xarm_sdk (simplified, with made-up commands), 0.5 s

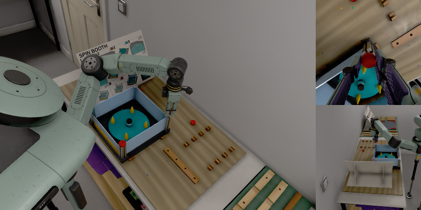R 626 -242 189, 0 0 -100, -82 -57 0, 28. Base. Camera -76 -486 1023, 62 27 -74, 49 -87 9
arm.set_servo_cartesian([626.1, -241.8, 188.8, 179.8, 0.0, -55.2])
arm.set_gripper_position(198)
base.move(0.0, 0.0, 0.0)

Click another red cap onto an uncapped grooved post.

arm.set_servo_cartesian([626.0, -241.7, 166.2, 179.8, 0.0, -55.1])
arm.set_gripper_position(127)
base.move(-0.2, 0.0, 0.0)
